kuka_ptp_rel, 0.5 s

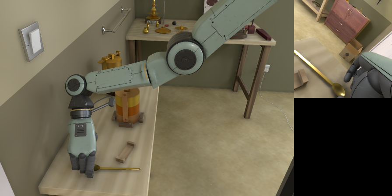R joints -20 36 39 38 -86 -109, 544 296 10, -2 2 -100, -54 84 3, 22, tips 22 27 129, 22 84 131, 8 52 90, -13 48 79. Torso joints 755. Camera 161 703 600, 36 -77 -52, -90 -43 1

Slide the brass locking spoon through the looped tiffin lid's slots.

PTP_REL {A1 -0.02, A2 1.16, A3 -3.69, A4 0.11, A5 1.94, A6 -1.68}
GRIP(19.4)
SET_thumb({thumb_x 0.5, thumb_y 0.2, thumb_z -0.5})
SET_index({index_x 0.5, index_y -1.2, index_z -0.5})
